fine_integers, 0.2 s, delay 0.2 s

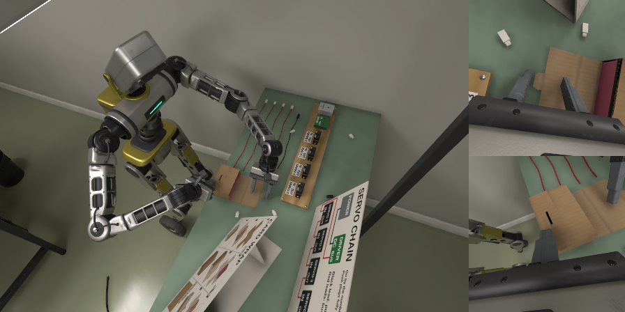R 395 -93 61, 6 74 -67, 100 -7 1, 0. L 577 -28 21, 0 -50 -86, -99 -14 8, 52. Base. Camera 788 -470 1015, -33 46 -83, 87 49 -7
39509,-9315,6096,-17955,-16828,-8059,0,57729,-2834,2134,20571,-17544,4741,5200,0,0,0

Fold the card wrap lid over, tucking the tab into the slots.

39476,-9354,5221,-18063,-16899,-7803,0,56763,-2655,1874,20646,-17738,5061,5200,0,5,1
